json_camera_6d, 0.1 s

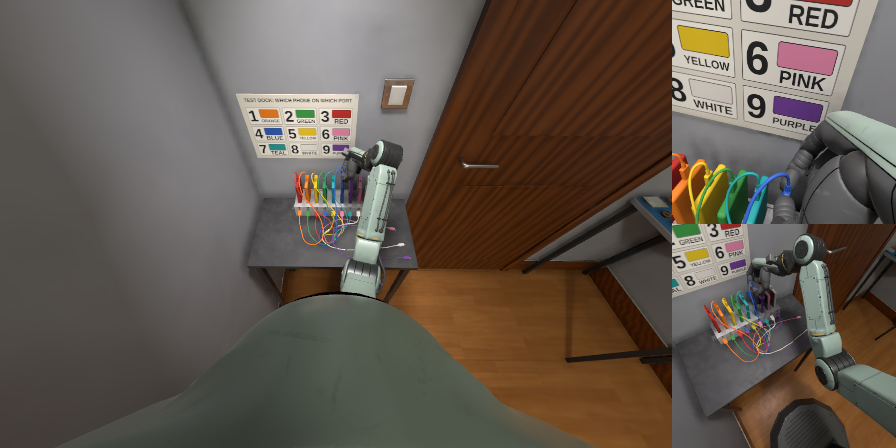R 24 -183 843, -47 48 74, 9 -81 58, 0, tips 21 43 129, 24 69 132, 8 54 76, -14 51 68. Base. Camera 1573, 0 -58 -82
{"arm": {"position": [0.024, -0.183, 0.843], "rotation": [-0.878, -0.339, -0.337, 0.092, -0.812, 0.577], "gripper": 0.000, "thumb": [0.021, 0.043, 0.129], "index": [0.024, 0.069, 0.132], "middle": [0.008, 0.054, 0.076], "ring": [-0.014, 0.051, 0.068]}, "base": [0.000, 0.000, 0.000]}

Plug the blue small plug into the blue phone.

{"arm": {"position": [0.013, -0.188, 0.870], "rotation": [-0.865, -0.356, -0.354, 0.101, -0.815, 0.571], "gripper": 0.000, "thumb": [0.025, 0.060, 0.120], "index": [0.028, 0.051, 0.120], "middle": [0.008, 0.054, 0.076], "ring": [-0.014, 0.051, 0.068]}, "base": [0.000, 0.000, 0.000]}
